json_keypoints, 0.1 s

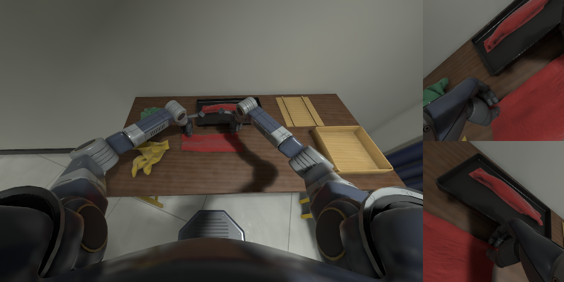R 582 -118 27, -30 5 -95, 95 1 -30, 11, tips 15 35 124, 21 60 125, 4 61 125, -13 60 122, -27 60 109. L 562 121 26, -29 -5 -95, -96 0 29, 7, tips 15 -38 123, 21 -60 125, 4 -61 124, -12 -59 122, -28 -61 109. Base. Head 0 57. Camera 105 0 673, 54 0 -84, 0 -100 0
{"right": {"points": [617.7, -124.2, 141.2, 567.3, -118.4, 31.4, 596.5, -118.2, 22.2], "thumb": [15.3, 34.8, 123.8], "index": [20.9, 59.9, 125.4], "middle": [3.7, 60.8, 125.3], "ring": [-12.5, 60.4, 121.6], "little": [-26.7, 60.2, 109.1]}, "left": {"points": [597.4, 127.7, 140.8, 549.2, 121.3, 30.3, 575.5, 121.4, 22.2], "thumb": [15.5, -37.6, 122.9], "index": [20.9, -59.5, 124.7], "middle": [4.0, -60.7, 124.5], "ring": [-12.3, -58.7, 121.6], "little": [-27.8, -61.5, 109.5]}, "base": [0.0, 0.0, 0.000], "head": [0.002, 0.999]}

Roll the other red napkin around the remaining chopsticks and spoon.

{"right": {"points": [618.7, -123.9, 140.0, 559.6, -118.2, 32.9, 606.6, -117.8, 18.3], "thumb": [15.2, 24.5, 124.5], "index": [20.7, 68.5, 125.6], "middle": [4.1, 68.8, 125.4], "ring": [-12.5, 69.0, 121.8], "little": [-27.7, 70.4, 109.4]}, "left": {"points": [598.2, 126.9, 139.8, 539.9, 120.4, 32.4, 586.6, 120.5, 18.1], "thumb": [14.5, -25.2, 124.1], "index": [20.9, -68.6, 125.3], "middle": [3.9, -68.3, 125.1], "ring": [-12.3, -67.7, 121.5], "little": [-27.8, -69.8, 109.5]}, "base": [0.1, 0.0, 0.000]}
